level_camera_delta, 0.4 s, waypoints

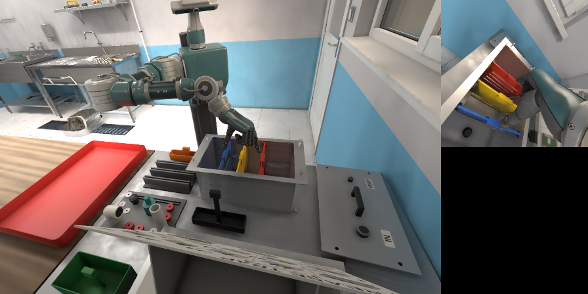R 37 403 549, -4 98 -17, 96 0 -27, 70, tips 15 -11 123, 16 104 124, 6 43 77, -10 40 66, -21 39 59. Base. Camera 587, -5 58 81, 100 9 0

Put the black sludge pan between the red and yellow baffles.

R496493492498500499497t500505501i499497501m500501498r500500499l500500499
